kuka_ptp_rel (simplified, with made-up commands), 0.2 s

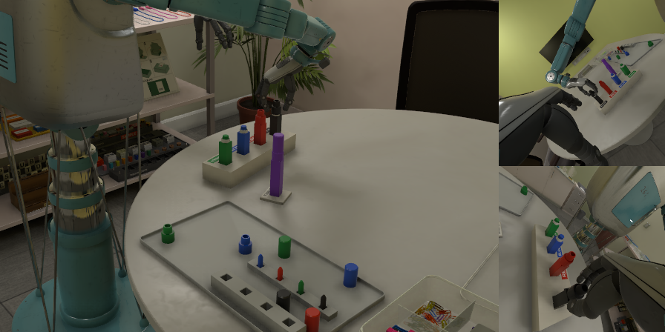R joints 77 37 -92 54 116 -93 -129, 463 -287 127, 0 1 -100, -79 61 1, 35, tips 15 22 124, 21 72 125, 4 72 125. L joints 61 24 -60 88 90 -60 -41, 479 -11 234, 1 -26 -97, -4 97 -26, 96, tips 15 12 123, 21 -106 124, 4 -106 125. Torso joints 352. Base. Camera -721 -1360 747, 64 63 -45, 71 -70 2

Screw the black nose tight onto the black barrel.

R: PTP_REL {A1 1.41, A2 -5.31, A3 -2.94, A4 -1.71, A5 -7.96, A6 -6.91, A7 -17.60}
R: GRIP(34.7)
L: PTP_REL {A1 -0.02, A2 -0.02, A3 -0.03, A4 0.04, A5 -0.07, A6 0.03, A7 0.05}
